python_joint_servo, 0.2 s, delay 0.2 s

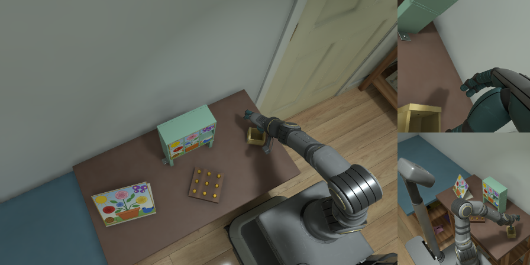R joints -73 17 -73 136 -54 -16 47, 473 28 81, 20 -16 -97, 95 28 15, 68, tips 12 -1 105, 20 80 105, 5 80 105. Torso joints 493. Base. Camera 144 461 1098, 35 -20 -91, -46 -89 2
arm.servo_j([-1.281, 0.296, -1.274, 2.372, -0.936, -0.272, 0.818])
arm.gripper.move(0.068)
arm.move_thumb(0.012, -0.001, 0.105)
arm.move_index(0.020, 0.080, 0.105)
arm.move_middle(0.005, 0.080, 0.105)
torso.move(0.493)
base.move(0.000, 0.000, 0.000)

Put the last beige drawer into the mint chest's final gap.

arm.servo_j([-1.365, 0.421, -1.136, 2.193, -0.593, 0.305, 1.012])
arm.move_thumb(0.013, -0.001, 0.105)
